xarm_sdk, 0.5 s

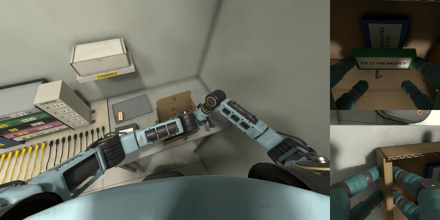R 408 -224 850, -4 21 -98, -21 96 21, 5, tips 19 -11 131, 19 10 132, -19 12 131, -19 -9 131. L 425 -96 864, 47 14 -87, -27 96 1, 70, tips 18 41 131, 19 -45 131, -19 -31 130, -19 31 131. Base. Head -7 57. Camera 123 -10 1479, 53 -6 -84, -12 -99 0
right.set_servo_cartesian([408.4, -224.3, 850.2, 167.9, 0.4, -168.0])
right.set_gripper_position(38)
right.move_thumb(18.8, -10.8, 131.3)
right.move_index(18.6, 10.4, 131.5)
right.move_middle(-18.6, 12.3, 131.0)
right.move_ring(-18.6, -8.8, 130.6)
left.set_servo_cartesian([425.2, -95.6, 863.6, 179.5, 29.0, -164.8])
left.set_gripper_position(535)
left.move_thumb(18.3, 41.4, 130.8)
left.move_index(18.6, -45.0, 130.9)
left.move_middle(-18.6, -31.0, 130.3)
left.move_ring(-18.6, 31.3, 130.6)
base.move(0.0, 0.0, 0.0)
head.move(-6.7, 57.4)

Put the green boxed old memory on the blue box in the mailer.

right.set_servo_cartesian([408.4, -224.4, 850.2, 167.8, 0.4, -168.0])
right.set_gripper_position(0)
right.move_thumb(18.8, -3.8, 128.9)
right.move_index(18.6, -4.4, 124.8)
right.move_middle(-18.6, -2.6, 124.2)
right.move_ring(-18.6, 4.2, 124.6)
left.set_servo_cartesian([428.6, -93.4, 839.2, 180.0, 29.0, -164.9])
left.set_gripper_position(420)
left.move_thumb(18.3, 35.6, 130.7)
left.move_index(18.6, -36.1, 130.9)
left.move_middle(-18.6, -34.4, 130.7)
left.move_ring(-18.6, 34.8, 131.0)
